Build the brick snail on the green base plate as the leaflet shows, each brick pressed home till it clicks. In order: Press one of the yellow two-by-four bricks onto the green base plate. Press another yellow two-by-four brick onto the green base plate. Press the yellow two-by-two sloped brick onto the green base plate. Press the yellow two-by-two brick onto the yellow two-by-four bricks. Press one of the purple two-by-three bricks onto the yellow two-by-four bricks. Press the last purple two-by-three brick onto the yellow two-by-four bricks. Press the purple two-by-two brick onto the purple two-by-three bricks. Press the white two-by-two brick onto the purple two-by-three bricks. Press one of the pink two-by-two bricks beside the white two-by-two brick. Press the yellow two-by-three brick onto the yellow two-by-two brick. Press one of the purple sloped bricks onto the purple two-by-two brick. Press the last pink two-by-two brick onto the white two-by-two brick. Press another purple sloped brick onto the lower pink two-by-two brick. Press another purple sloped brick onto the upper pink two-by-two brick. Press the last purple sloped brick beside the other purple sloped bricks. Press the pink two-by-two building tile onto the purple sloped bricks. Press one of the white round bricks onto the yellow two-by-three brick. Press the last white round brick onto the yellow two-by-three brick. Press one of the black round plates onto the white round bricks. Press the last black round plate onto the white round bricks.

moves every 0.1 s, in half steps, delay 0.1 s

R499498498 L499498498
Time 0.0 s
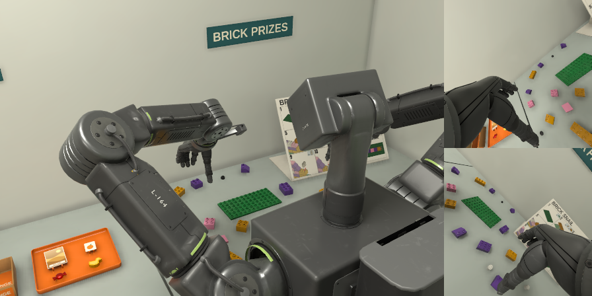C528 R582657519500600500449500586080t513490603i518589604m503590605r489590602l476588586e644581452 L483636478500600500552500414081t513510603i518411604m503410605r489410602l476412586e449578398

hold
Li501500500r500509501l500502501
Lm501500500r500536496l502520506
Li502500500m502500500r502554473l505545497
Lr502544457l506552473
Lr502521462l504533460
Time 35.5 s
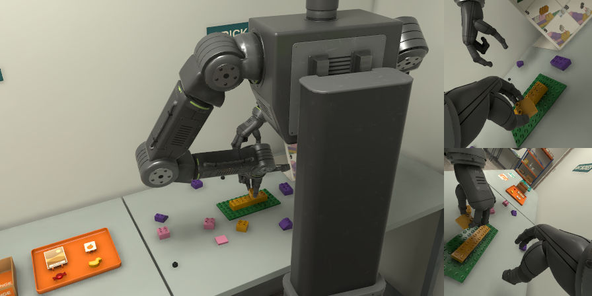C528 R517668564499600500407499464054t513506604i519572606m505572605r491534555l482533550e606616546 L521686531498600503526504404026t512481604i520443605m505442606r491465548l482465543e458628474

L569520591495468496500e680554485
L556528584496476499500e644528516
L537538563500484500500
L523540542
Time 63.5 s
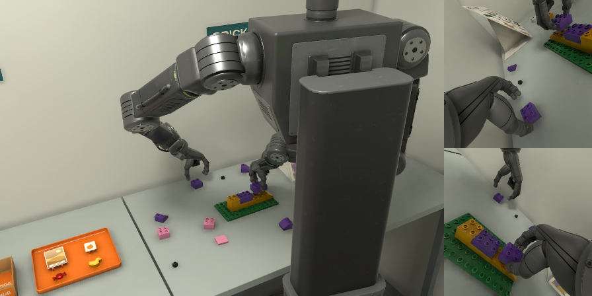C528 R525690544500600500455500589025t512519604i519557605m506557605r492535547l482534543e607640498 L472695570500600500418500443055t512494604i520427605m506427605r492466555l482467550e445605502

R497522495
R497518497
R497512497
R496506499
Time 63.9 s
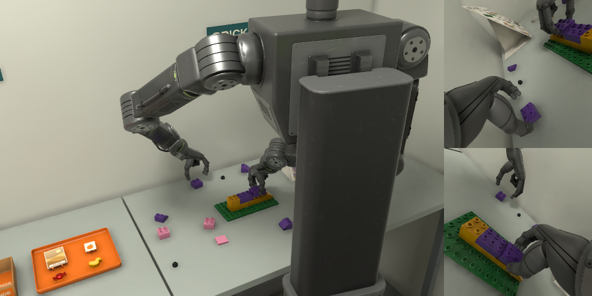C528 R524694543500600500455500589025t512519604i519557605m506557605r492535547l482534543e606640497 L472695570500600500418500443055t512494604i520427605m506427605r492466555l482467550e445605502

R498504499
R499504502
R499502504
R500502500
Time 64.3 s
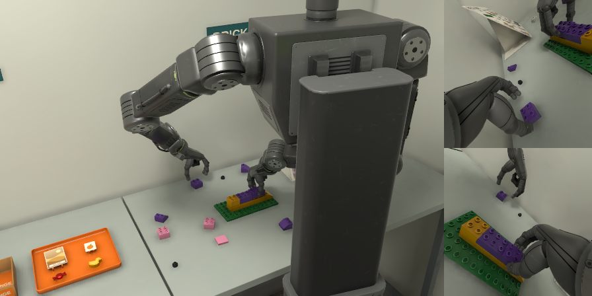C528 R523695544500600500455500589025t512519604i519557605m506557605r492535547l482534543e605640497 L472695570500600500418500443055t512494604i520427605m506427605r492466555l482467550e445605502

R501500496
R504500493
R504500493
R503502497
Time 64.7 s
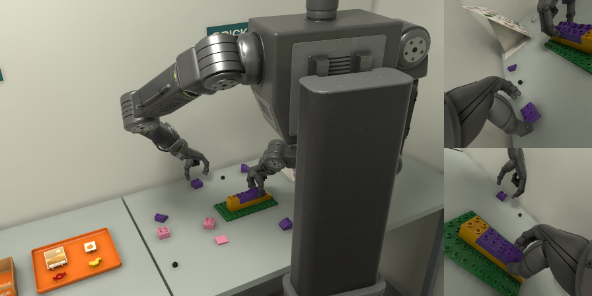C528 R523695543500600500455500589025t512519604i519557605m506557605r492535547l482534543e605640497 L472695570500600500418500443055t512494604i520427605m506427605r492466555l482467550e445605502

R499504502
R502512501t504531488i499485495r500501499l500501499
R504522499
R505522497
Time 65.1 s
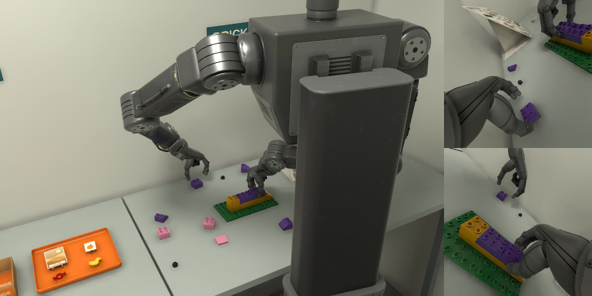C528 R523695543499600500455500589025t512519604i520557605m506557605r492535547l482535543e604640497 L472695570500600500418500443055t512494604i520427605m506427605r492466555l482467550e445605502

R505520497
hold
hold
R505510497t502524493i498488497m499490497 L499512502500498500500t500496500i500502500m499503500
R505506497t501508498i499496499m500496499 L499524504502496501500t500494500i500504500m499505500
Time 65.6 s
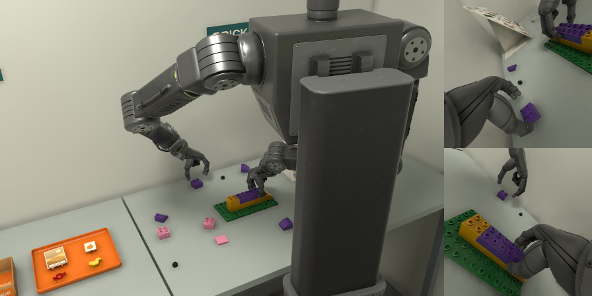C528 R523696543499600500455500589025t513519604i520557605m506557604r492536547l482535543e604640497 L472695570500600500418500443055t512494604i520427605m506427605r492466555l482467550e446605502

R505504497t500499500i500501500m500501500 L499532504m500505500
R504498499t500499500 L501534502t500495500i500504500m500505500
R504474499t500498500i500501500m500501500e508498507 L501528498t500496500i500505500m500505500
R510442501t500498500i500502500m500502500e516498511 L503522497t500496500i500505500m500505500
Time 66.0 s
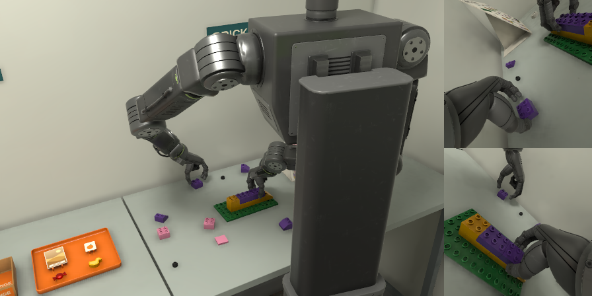C528 R523696543500600499455500589030t513516604i520559605m506559605r492536547l482535543e605640497 L471701571500600500419500442041t513487604i519432605m505434605r492466555l482467550e450609502

R526412510499500502500t500495500i500506500m500506500r500499501l500500501e531494515 Lt500496500i500505500m500505500
R548402523497500503500t500491500i500511500m500511500r500498503e550492521 Lt500496500i500505500m500505500
R580420539496498505500t500490500i500512500m500512500r500499505l500499503 L502500499i500505500m500505500
R607450553494494507500t500493500m500508500l501498505 Lt500496500i500505500m500505500
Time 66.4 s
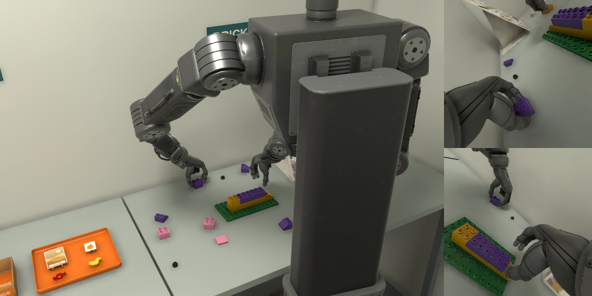C528 R529681546498600498455500589048t513509604i520569605m506569605r492534549l481535544e612639500 L471702570500600500419500442031t513483604i519439606m505440605r492466555l482467550e451611503

R627474559496492507500t500497500r500500502 Li500506500m500505500
R635486559496490505500r500501503l500500502 Lt500501500i500506500m500499500
R638490556499490502500l500500501 Lt500494499i500503499m500503499
R638490554502488501500l500500501e622428530 L503496497t501481496i499507498m500508497r500500498l500500498
